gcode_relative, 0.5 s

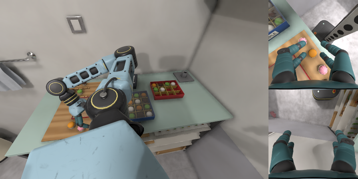R 484 -204 244, 0 0 -100, 0 100 0, 112, tips 19 -66 131, 19 66 131, -19 66 131, -19 -66 131. L -28 374 103, 35 -41 -84, -77 -64 0, 37, tips 19 27 131, 19 -27 131, -19 -27 131, -19 27 131. Base. Head 70 44. Camera 81 78 560, 25 67 -70, 94 -35 0

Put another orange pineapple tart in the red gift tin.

T2 G91 G1 X2.6 Y0.3 Z-37.7 A-0.5 B0.1 C-0.5 S45.3
T2 M100 (thumb) 0.0 3.9 0.0
T2 M100 (index) 0.0 -4.5 -0.2
T2 M100 (middle) 0.0 -2.6 -0.3
T2 M100 (ring) 0.0 4.1 -0.1
